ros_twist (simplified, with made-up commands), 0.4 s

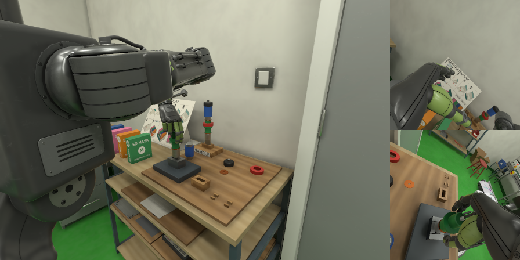R 464 -78 964, 1 0 -100, -65 -76 0, 57, tips 15 11 124, 24 83 126, 6 83 125, -10 40 64, -22 40 57. L 430 299 1219, 53 -81 -25, -84 -54 -3, 96, tips 15 12 123, 21 -106 124, 4 -106 125, -13 -107 122, -28 -104 102. Base. Camera -175 -440 1213, 88 38 -29, 39 -92 -1

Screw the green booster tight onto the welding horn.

right_twist: {linear: {x: 0.001, y: 0.003, z: 0.003}, angular: {x: -0.02, y: 0.00, z: 2.03}}
right_gripper: {position: 0.056}
right_thumb: {thumb_x: 0.000, thumb_y: 0.004, thumb_z: 0.000}
right_index: {index_x: 0.000, index_y: 0.000, index_z: 0.000}
right_middle: {middle_x: 0.000, middle_y: 0.000, middle_z: 0.000}
right_ring: {ring_x: 0.000, ring_y: 0.000, ring_z: 0.005}
right_little: {little_x: 0.000, little_y: -0.001, little_z: 0.005}
left_twist: {linear: {x: -0.001, y: 0.000, z: 0.000}, angular: {x: 0.00, y: 0.00, z: 0.00}}
left_gripper: {position: 0.096}
left_thumb: {thumb_x: 0.000, thumb_y: 0.000, thumb_z: 0.000}
left_index: {index_x: 0.000, index_y: 0.000, index_z: 0.000}
left_middle: {middle_x: 0.000, middle_y: 0.000, middle_z: 0.000}
left_ring: {ring_x: 0.000, ring_y: 0.000, ring_z: 0.000}
left_little: {little_x: 0.000, little_y: 0.000, little_z: 0.000}
cmd_vel: {linear: {x: 0.000, y: 0.000}, angular: {z: 0.000}}
